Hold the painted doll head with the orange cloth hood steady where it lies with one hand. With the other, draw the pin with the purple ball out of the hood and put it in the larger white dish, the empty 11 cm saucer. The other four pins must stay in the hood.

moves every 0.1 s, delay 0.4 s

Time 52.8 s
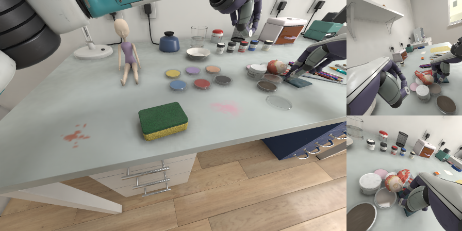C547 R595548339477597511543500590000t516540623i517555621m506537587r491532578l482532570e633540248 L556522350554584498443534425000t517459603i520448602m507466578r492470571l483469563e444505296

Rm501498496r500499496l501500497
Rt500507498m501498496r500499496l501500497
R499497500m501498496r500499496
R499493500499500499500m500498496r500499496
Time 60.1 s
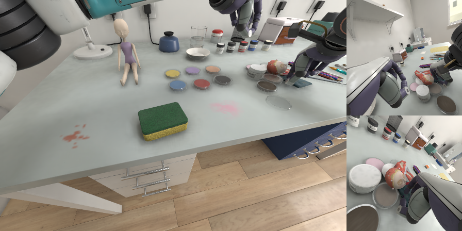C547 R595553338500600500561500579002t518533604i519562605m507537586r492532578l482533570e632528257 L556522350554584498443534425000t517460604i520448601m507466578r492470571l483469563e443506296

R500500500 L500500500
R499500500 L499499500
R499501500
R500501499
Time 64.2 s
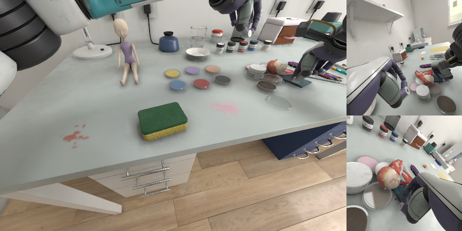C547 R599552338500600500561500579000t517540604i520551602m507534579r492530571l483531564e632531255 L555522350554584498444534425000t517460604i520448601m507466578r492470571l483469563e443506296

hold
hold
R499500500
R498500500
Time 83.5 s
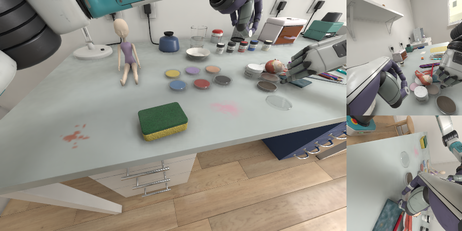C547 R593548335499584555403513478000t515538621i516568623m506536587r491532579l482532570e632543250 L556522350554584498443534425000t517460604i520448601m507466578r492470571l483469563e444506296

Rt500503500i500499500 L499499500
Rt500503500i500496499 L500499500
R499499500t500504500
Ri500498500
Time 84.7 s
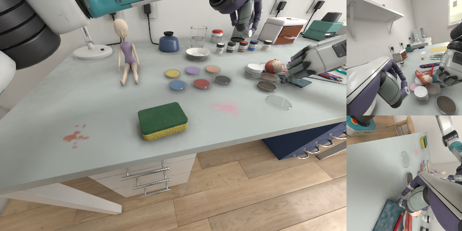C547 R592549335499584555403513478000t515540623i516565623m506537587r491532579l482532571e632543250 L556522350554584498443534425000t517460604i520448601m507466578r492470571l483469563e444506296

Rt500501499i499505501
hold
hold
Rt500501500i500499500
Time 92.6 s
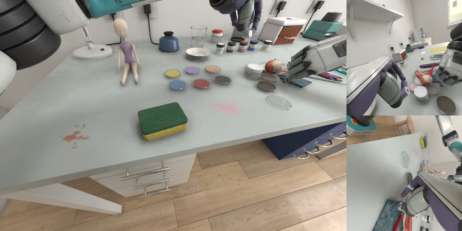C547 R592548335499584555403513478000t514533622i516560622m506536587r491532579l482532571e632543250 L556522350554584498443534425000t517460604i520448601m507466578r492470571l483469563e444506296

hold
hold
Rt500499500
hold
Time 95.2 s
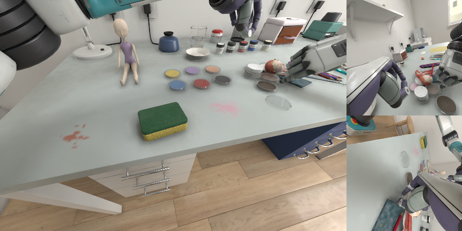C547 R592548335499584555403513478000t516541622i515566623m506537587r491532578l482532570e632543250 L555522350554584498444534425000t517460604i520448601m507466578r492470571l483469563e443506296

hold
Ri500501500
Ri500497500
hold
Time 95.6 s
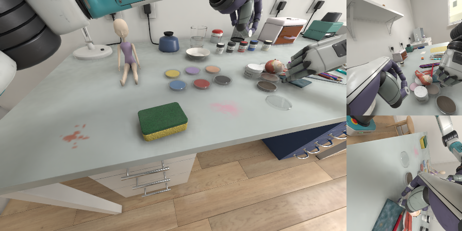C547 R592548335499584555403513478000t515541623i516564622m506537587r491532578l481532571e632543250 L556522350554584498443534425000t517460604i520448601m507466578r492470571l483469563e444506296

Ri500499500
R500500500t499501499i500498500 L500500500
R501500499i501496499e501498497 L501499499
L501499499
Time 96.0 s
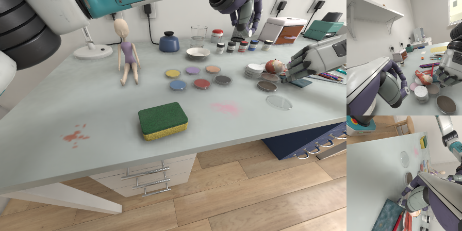C547 R592548335499584555403513478000t515541623i516564622m506537587r491532578l481532571e632543250 L556522350554584498443534425000t517460604i520448601m507466578r492470571l483469563e444506296

Rt500501499i501497499
Ri499504501
Ri499506501
R499499500t499500500
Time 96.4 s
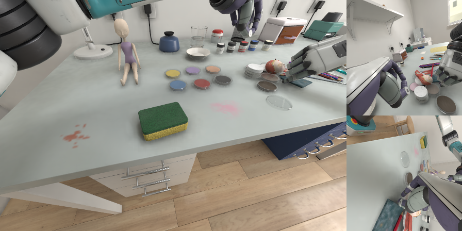C547 R593549335499584555403513478000t515540623i516560622m506537587r491532578l481532571e632543250 L556522350554584498443534425000t517460604i520448601m507466578r492470571l483469563e444506296

Ri500499500 L499500500
Ri500496499
hold
Ri500496499
Ri500503501
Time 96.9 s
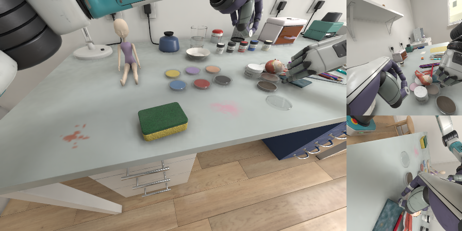C547 R593548335499584555403513478000t515540622i516564623m506536587r491532578l481532571e632542250 L556522350554584498443534425000t517460604i520448601m507466578r492470571l483469563e444506296

Ri499504501
hold
Ri500498500
Ri501496499
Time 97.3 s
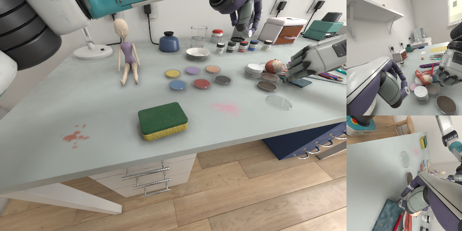C547 R592548335499584555403513478000t515539622i516559621m506536587r491532578l481532571e632542250 L556522350554584498443534425000t517460604i520448601m507466578r492470571l483469563e444506296

Ri501495499
R500500500 L500499500
R499500500i499504501 L499499500
R499499500
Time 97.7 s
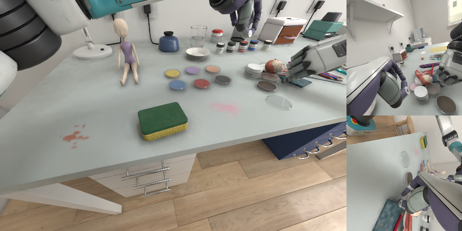C547 R592548335499584555403513478000t515539623i516562622m506536587r491532578l481532571e632542250 L556522350554584498443534425000t517460604i520448601m507466578r492470571l483469563e444506296

Ri499504501
Ri500498500
Ri501496499
Ri501495499
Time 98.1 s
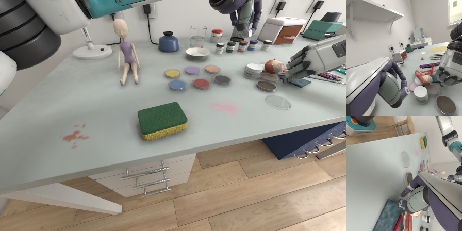C547 R592549335499584555403513478000t515539623i516561622m506536587r491532578l481532571e632542250 L555522350554584498444534425000t517460604i520448601m507466578r492470571l483469563e444506296

hold
Ri499504501
hold
Ri499503501
Ri500497499
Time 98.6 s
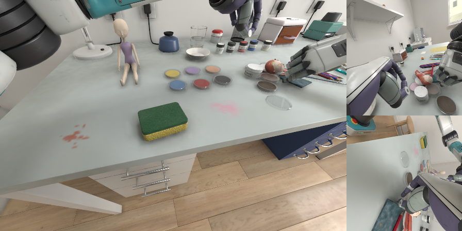C547 R592548335499584555403513478000t515539622i517559621m506536587r491532578l481532571e632542250 L555522350554584498444534425000t517460604i520448601m507466578r492470571l483469563e443506296

hold
hold
R502499498i499505501
R502499497
L500499499
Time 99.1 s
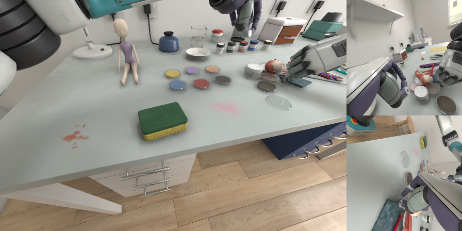C547 R592548335499584555403513478000t515539623i516562622m506536587r491532578l481532571e632542250 L555522350554584498444534425000t517460604i520448601m507466578r492470571l483469563e443506296

R499500500i500499500
R500500500i501496499
L501499499
Ri500497499
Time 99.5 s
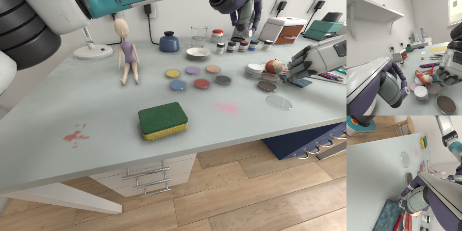C547 R593548335499584555403513478000t515539623i516563622m506536587r491532578l481532571e632543250 L556522350554584498443534425000t517460604i520448601m507466578r492470571l483469563e444506296

Ri499504501
Ri499505501
hold
Ri500499500
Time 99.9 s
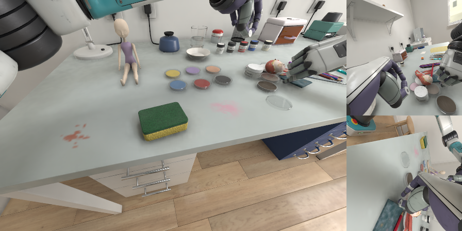C547 R593548335499584555403513478000t515539622i516560622m506536587r491532578l481532571e632543250 L556522350554584498443534425000t517460604i520448601m507466578r492470571l483469563e444506296

Ri501496499
Ri501495499
hold
Ri499503501
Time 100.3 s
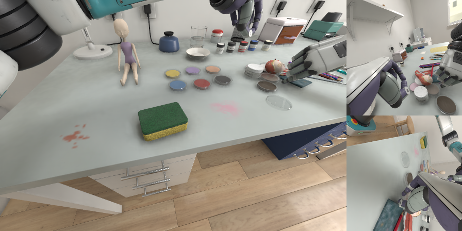C547 R593548335499584555403513478000t515539623i515565623m506536587r491532578l481532571e632543249 L556522350554584498443534425000t517460604i520448601m507466578r492470571l483469563e444506296

hold
hold
Ri500498500
Ri501496499
Ri501495499
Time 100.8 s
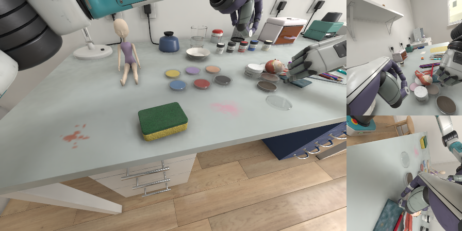C547 R593548335499584555403513478000t515539622i516560622m506536587r491532578l481532571e632543249 L556522350554584498443534425000t517460604i520448601m507466578r492470571l483469563e444506296

hold
Ri499504501
R499499500
Ri499503501
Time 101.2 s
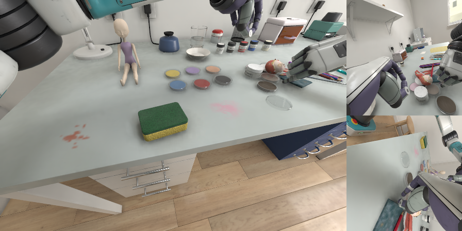C547 R593548335499584555403513478000t515539622i516562622m506536587r491532578l481532571e632543249 L556522350554584498443534425000t517460604i520448601m507466578r492470571l483469563e444506296

Ri500498500 L499499500
R499497500i501496499
R500494499i501495499
R500492497
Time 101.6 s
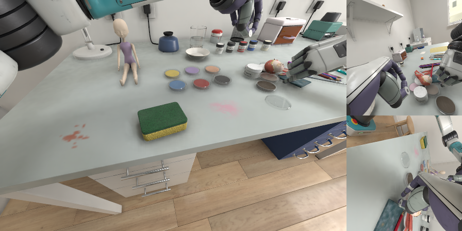C547 R593548335499584555403513478000t515539623i516562622m506536587r491532578l481532571e632543250 L556522350554584498443534425000t517460604i520448601m507466578r492470571l483469563e444506296

R501492496i499504501
R501495497
Ri500502500
Ri501496499
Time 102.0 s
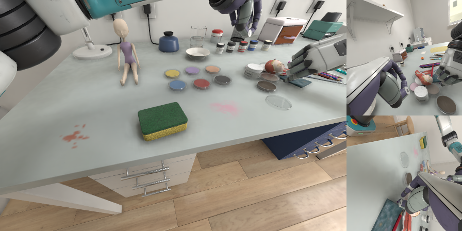C547 R593547335499584555403513478000t515539622i516559622m506536587r491532578l481532571e632542250 L555522350554584498444534425000t517460604i520448601m507466578r492470571l483469563e444506296

Ri500497499
Ri499504501
hold
R500499500
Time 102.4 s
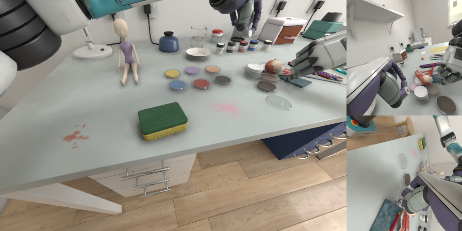C547 R593545334499584555403513478000t515539623i516562622m506536587r491532578l481532571e632542250 L556522350554584498443534425000t517460604i520448601m507466578r492470571l483469563e444506296

R499499500i500499500
Ri501496499
Ri501495499
R500499500 L500499499
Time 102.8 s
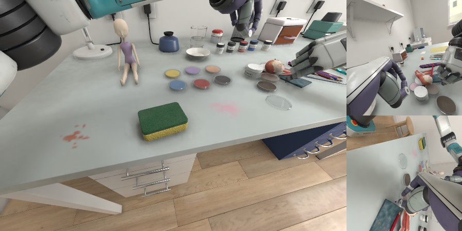C547 R593545334499584555403513478000t515539622i515564622m506536587r491532578l481532571e632542250 L556522350554584498443534425000t517460604i520448601m507466578r492470571l483469563e444506296

Ri499503501
R501500500
hold
Ri500498500
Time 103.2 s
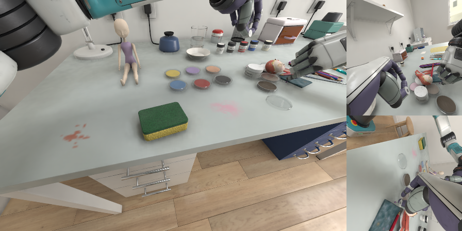C547 R593545334499584555403513478000t515539622i516560622m506536587r491532578l481532571e632542250 L556522350554584498443534425000t517460604i520448601m507466578r492470571l483469563e444506296

R500499499i501496499
Ri501495499
hold
R499499500i499504501
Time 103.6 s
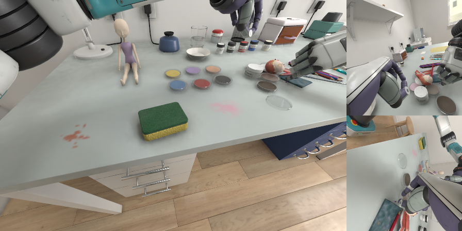C547 R593545334499584555403513478000t515539623i516564622m506536587r491532578l481532571e632542250 L556522350554584498443534425000t517460604i520448601m507466578r492470571l483469563e444506296

hold
Ri499504501
Ri500498500
Ri501496499
Ri501495499
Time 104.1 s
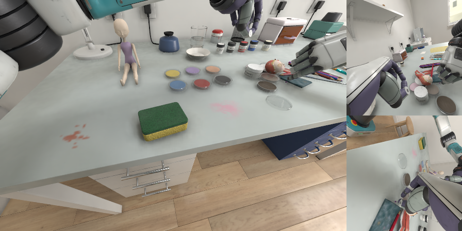C547 R593545334499584555403513478000t515539622i516559622m506536587r491532578l481532571e632542250 L556522350554584498443534425000t517460604i520448601m507466578r492470571l483469563e444506296

hold
Ri499504501
hold
Ri499503501
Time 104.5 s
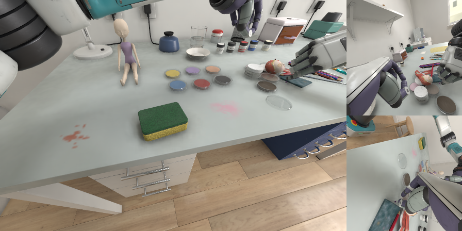C547 R593545334499584555403513478000t515539622i516560622m506536587r491532578l481532571e632542250 L556522350554584498443534425000t517460604i520448601m507466578r492470571l483469563e444506296

Ri500497499
hold
R499500500
R500499499i499505501
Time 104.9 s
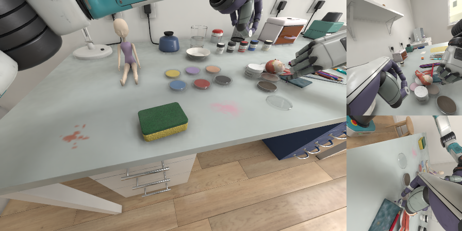C547 R593545334499584555403513478000t515539623i516562622m506536587r491532578l481532571e632542250 L556522350554584498443534425000t517460604i520448601m507466578r492470571l483469563e444506296

R506496494
R514493487
R518491484i500499500
R517492485i501496499
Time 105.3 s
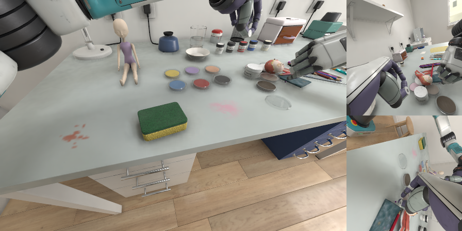C547 R593545334499584555403513478000t515539622i516559621m506536587r491532578l481532571e632542250 L555522350554584498444534425000t517460604i520448601m507466578r492470571l483469563e444506296

R511495490 L501499499
Ri500497499
Ri499504501
Ri499505501
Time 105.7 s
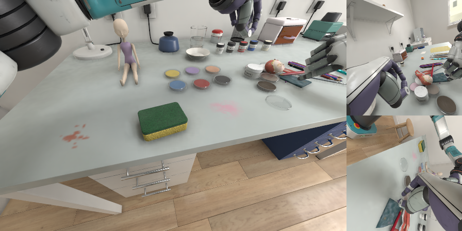C547 R599542329498583555403513478000t515539622i516563622m506536587r491532578l481532571e632545249 L555522350554584498444534425000t517460604i520448601m507466578r492470571l483469563e443506296

hold
Rt500492499i500501500
Rt500488500i500503500
Rt500487500i499506500
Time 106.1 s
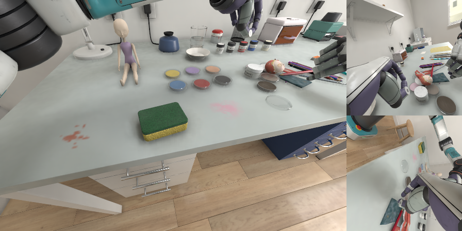C547 R600542327499583555403513478000t515539622i516562622m506536587r491532578l481532571e631546248 L556522350554584498443534425000t517460604i520448601m507466578r492470571l483469563e444506296

Rt500487500i499510501
R500500500t500488500i500511501 L500500500
R501499499t500487500i500512500
Rt500488500i500512500
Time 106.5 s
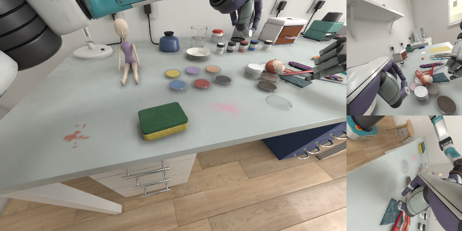C547 R600542327499584555403513478005t515531622i515566622m506536587r491532578l481532571e631546248 L556522350554584498443534425000t517460604i520448601m507466578r492470571l483469563e444506296

Rt500488500i500512499 L501500499
Rt500491500i500511499
Rt500491500i500511498 L500499499
R499500500t500504500i500496501 L499499499
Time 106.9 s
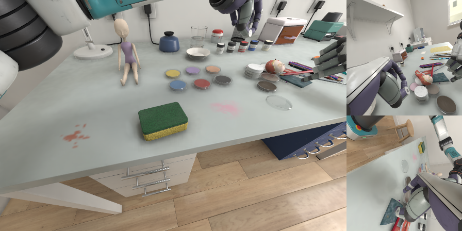C547 R601542327499584555403513478026t515516622i515578623m506536587r491532578l481532571e631546248 L556522350554584498443534425000t517460604i520448601m507466578r492470571l483469563e444506296

Rt500510500i500489501
Rt500513499
Ri500490500
Rt500504500i500491500
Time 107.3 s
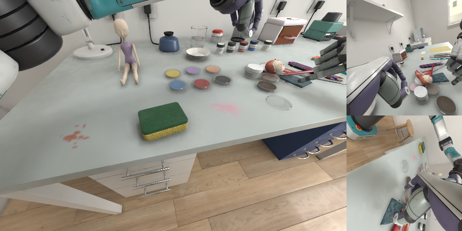C547 R601542327499584555403513478045t515505622i515592622m506536587r491532578l481532571e631546248 L556522350554584498443534425000t517460604i520448601m507466578r492470571l483469563e444506296

Rt500502500i500490500
Rt500503500i500489500
Rt500506500i500489499
Rt500507500i500495500
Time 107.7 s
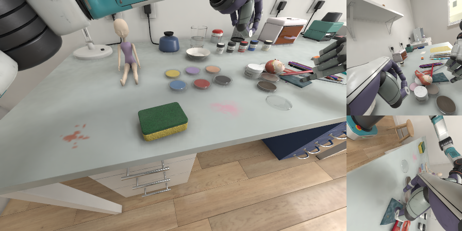C547 R600542327499584555403513478025t515517622i515578623m506536586r491532578l481532571e631546248 L556522350554584498443534425000t517460604i520448601m507466578r492470571l483469563e444506296

Rt500508500i500496500
R500498499t500510500i500499500 L500499499
Rt500504500i500497500
Rt500504500
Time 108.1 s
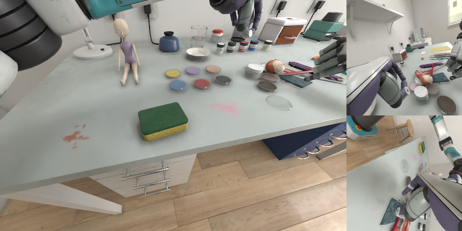C547 R600542327499584555403513478014t515522622i515565623m506536586r491532578l481532571e631546248 L556522350554584498443534425000t517460604i520448601m507466578r492470571l483469563e444506296

Rt500502499i500497499l501500500
R499500501t501506498i501494499m501499497r500499497l501500498 L498499501
Rt500503500i500499500m500501500r500499500l501500500
Rt500502500i500499500m501500500r500499499
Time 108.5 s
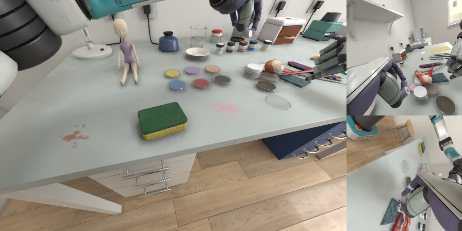C547 R600542327499584555403513478005t515530622i516563622m506536586r491532578l481532571e631546248 L556522350554584498443534425000t517460604i520448601m507466578r492470571l483469563e444506296

Rt500505499i500497499m500499497r500499496l501500498
R501499498t500500501i500502500m500500501r500501500l500501501 L502499498
Rr500500501
hold
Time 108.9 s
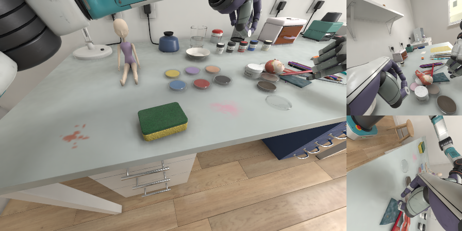C547 R600542327499584555403513478000t515534621i516559622m506536585r491531577l482532570e631546248 L555522350554584498444534425000t517460604i520448601m507466578r492470571l483469563e443506296

Ri500501500 L499500500
Ri500499500
hold
Ri500499500
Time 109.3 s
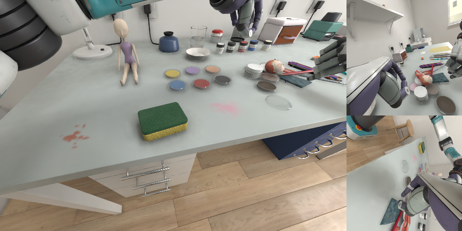C547 R600542327499584555403513478000t515534622i516561622m506536586r492531578l482532570e631546248 L556522350554584498443534425000t517460604i520448601m507466578r492470571l483469563e444506296

R500500500i500501500
hold
hold
Ri500499500
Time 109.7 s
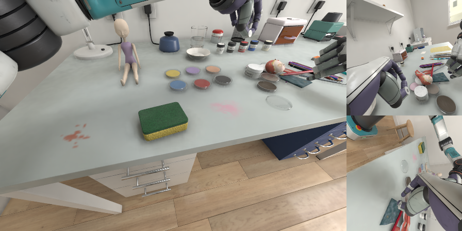C547 R600542327499584555403513478000t515534622i516561622m506536587r492531578l482533570e631546248 L556522350554584498443534425000t517460604i520448601m507466578r492470571l483469563e444506296

hold
R500499499
Ri500501500
R499499500
hold
